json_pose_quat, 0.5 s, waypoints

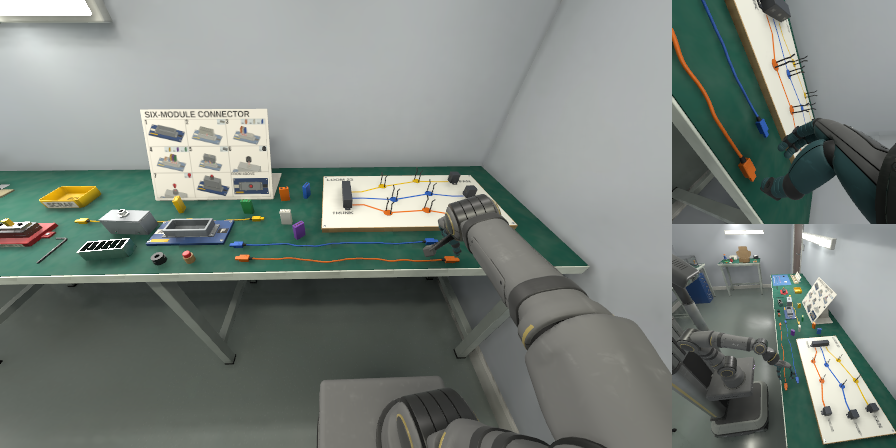R 398 -145 69, -1 -44 -90, 100 -2 0, 39, tips 13 13 104, 18 65 105, 4 65 105. Base. Camera 23 156 475, 75 -2 -66, -3 -100 0
{"arm": {"position": [0.398, -0.145, 0.069], "rotation": [0.159, 0.697, 0.681, -0.161], "gripper": 0.039, "thumb": [0.013, 0.013, 0.104], "index": [0.018, 0.065, 0.105], "middle": [0.004, 0.065, 0.105]}, "base": [0.000, 0.000, 0.000]}

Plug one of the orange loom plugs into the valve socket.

{"arm": {"position": [0.399, -0.157, 0.017], "rotation": [0.064, 0.721, 0.688, -0.054], "gripper": 0.024, "thumb": [0.013, 0.021, 0.104], "index": [0.018, 0.057, 0.105], "middle": [0.004, 0.057, 0.105]}}
